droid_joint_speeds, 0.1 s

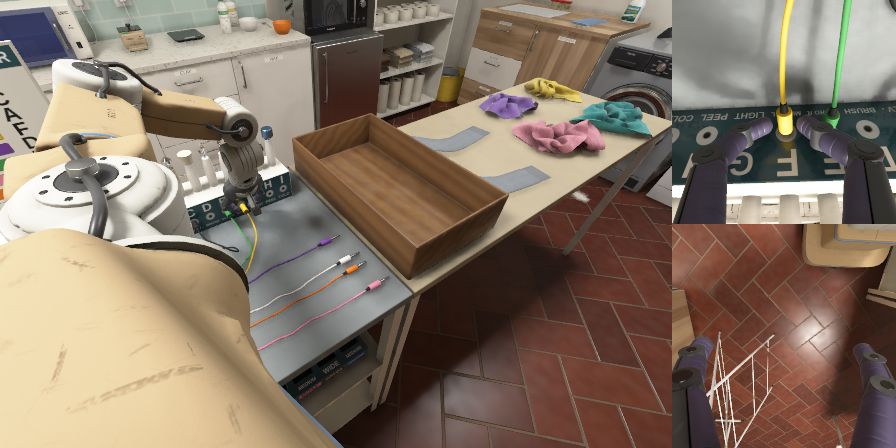R joints -29 146 22 111 -51 35 60, 365 -367 252, 0 0 -100, 0 100 0, 126, tips 0 -74 146, 0 74 147. L joints 85 92 -111 88 -61 -26 84, 224 721 49, 2 45 -89, -100 3 0, 22, tips 0 20 146, 0 -19 146. Torso joints 536. Base. Head 55 44. Camera 65 69 590, 41 59 -70, 82 -57 0

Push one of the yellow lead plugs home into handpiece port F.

[0.00, 0.00, 0.00, 0.00, 0.00, 0.00, 0.00, 0.00, 0.000, 0.000, 0.000, 0.000, 0.000, 0.000, -0.02, -0.06, -0.01, -0.02, -0.04, 0.01, 0.13, 0.82, 0.000, 0.000, 0.000, 0.000, 0.000, 0.000, 0.000, 0.000, 0.000, 0.00, 0.00, 0.00]
